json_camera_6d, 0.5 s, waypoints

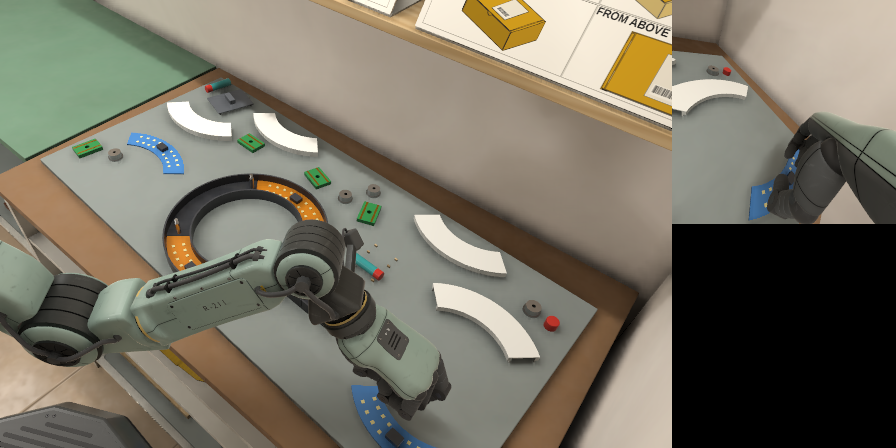R 80 227 735, -5 69 73, 90 34 -27, 16, tips 22 32 128, 23 81 131, 8 53 89, -14 48 79. Base. Camera 1510, 5 -69 -72
{"arm": {"position": [0.080, 0.227, 0.735], "rotation": [0.434, -0.641, 0.633, 0.900, 0.345, -0.268], "gripper": 0.016, "thumb": [0.022, 0.032, 0.128], "index": [0.023, 0.081, 0.131], "middle": [0.008, 0.053, 0.089], "ring": [-0.014, 0.048, 0.079]}, "base": [0.000, 0.000, 0.000]}

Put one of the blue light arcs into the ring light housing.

{"arm": {"position": [0.087, 0.272, 0.716], "rotation": [0.688, -0.498, 0.528, 0.724, 0.522, -0.451], "gripper": 0.017, "thumb": [0.022, 0.031, 0.128], "index": [0.023, 0.081, 0.131], "middle": [0.008, 0.053, 0.089], "ring": [-0.014, 0.048, 0.079]}, "base": [0.000, 0.000, 0.000]}
